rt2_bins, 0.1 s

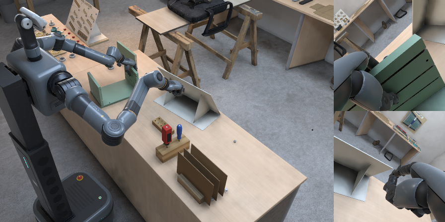R 542 -425 339, 14 -4 -99, 95 -26 14, 0, tips 35 77 94, 30 110 120, 6 40 65, -13 38 59. L 706 129 123, 3 -1 -100, -95 30 -3, 9, tips 17 -34 123, 25 -59 125, 6 -59 124, -14 -58 120. Base. Camera -464 -1335 1466, 53 51 -67, 70 -72 1

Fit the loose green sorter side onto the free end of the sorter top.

0 128 128 128 128 128 128 255 128 128 128 128 128 128 128 128 128 128 128 128 128 128 127 128 128 128 255 128 128 128 128 128 128 128 128 128 128 128 128 128 128 128
